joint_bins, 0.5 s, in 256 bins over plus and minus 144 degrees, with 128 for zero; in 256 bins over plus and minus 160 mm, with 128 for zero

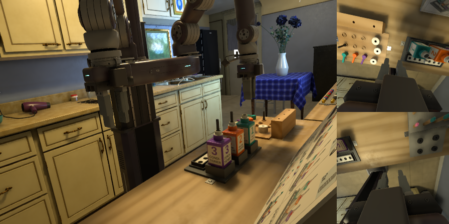R joints 40 19 23 122 0 16 -41, 285 -374 228, -1 1 -100, 1 -100 -1, 30. L joints -4 40 5 130 7 5 -2, 361 166 181, 0 -1 -100, 2 -100 1, 23. Torso joints 878. Base. Camera 715 -634 347, -69 69 -23, 72 68 -11

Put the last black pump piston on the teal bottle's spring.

128 128 128 128 128 128 128 82 147 131 134 123 119 124 118 62 128 128 128 128
